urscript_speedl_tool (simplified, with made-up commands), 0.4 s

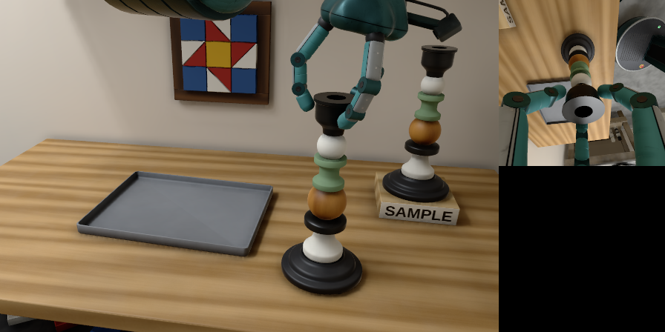R 108 154 532, -21 98 0, -72 -15 -68, 51, tips 0 -34 151, 29 17 152, -29 17 152. Base. Camera 1249, 0 40 92, 100 -1 0

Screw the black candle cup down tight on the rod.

speedl(in_tool([-0.001, -0.001, 0.000, 0.01, 0.02, -0.10]), a=5)
rq_move(164)
set_thumb([0.000, -0.003, 0.000])
set_index([0.000, 0.000, 0.000])
set_middle([0.000, 0.000, 0.000])
set_base([0.000, 0.000, 0.000])
